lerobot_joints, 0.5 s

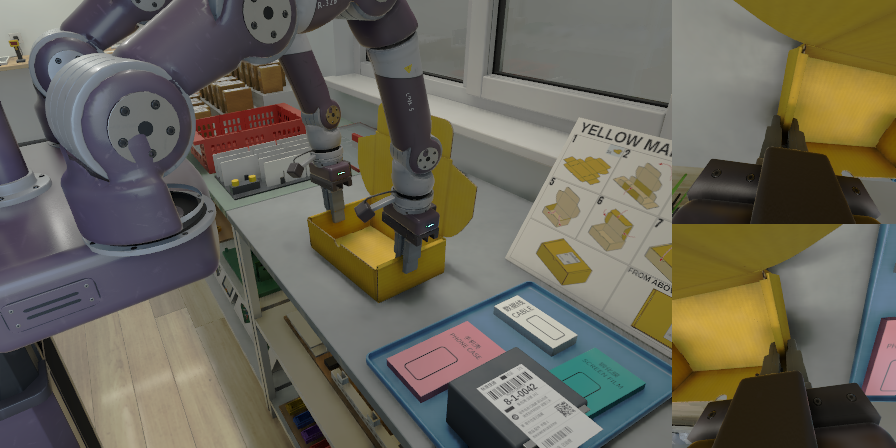R joints -9 62 8 92 19 17 -9, 472 -104 841, 1 10 -99, -1 -99 -10, 12. L joints -4 53 25 81 17 20 -13, 475 135 841, 2 -10 -99, -2 -99 10, 12. Torso joints 790. Base. Camera -6 -657 1323, 46 75 -48, 84 -55 -6
{"right_j1.pos": -8.6, "right_j2.pos": 62.0, "right_j3.pos": 8.4, "right_j4.pos": 91.8, "right_j5.pos": 19.2, "right_j6.pos": 17.4, "right_j7.pos": -9.0, "right_grip.pos": 13, "left_j1.pos": -4.2, "left_j2.pos": 53.5, "left_j3.pos": 25.5, "left_j4.pos": 81.1, "left_j5.pos": 17.4, "left_j6.pos": 19.6, "left_j7.pos": -13.1, "left_grip.pos": 13, "t1.pos": 790.4, "forward.pos": 0.0, "left.pos": 0.0, "turn_left.pos": 0.0}

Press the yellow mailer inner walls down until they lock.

{"right_j1.pos": -10.9, "right_j2.pos": 64.3, "right_j3.pos": 6.2, "right_j4.pos": 91.7, "right_j5.pos": 2.7, "right_j6.pos": 17.9, "right_j7.pos": 9.1, "right_grip.pos": 2, "left_j1.pos": -4.2, "left_j2.pos": 52.7, "left_j3.pos": 25.7, "left_j4.pos": 81.8, "left_j5.pos": 17.3, "left_j6.pos": 19.9, "left_j7.pos": -13.0, "left_grip.pos": 34, "t1.pos": 788.8, "forward.pos": 0.0, "left.pos": 0.1, "turn_left.pos": 0.0}
